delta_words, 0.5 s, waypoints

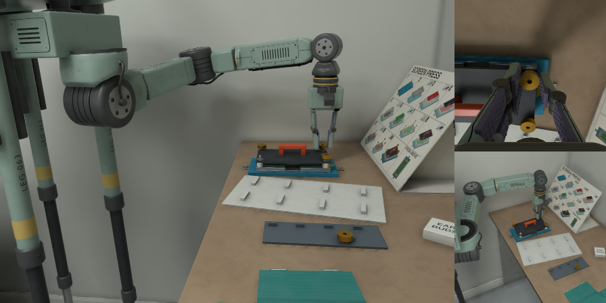R 249 274 963, 0 100 0, 99 0 -11, 23. Base. Camera 339, -1 29 96, 100 4 0

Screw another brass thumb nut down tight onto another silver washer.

R left 1 near 1 cw 59 close 8 B500500500
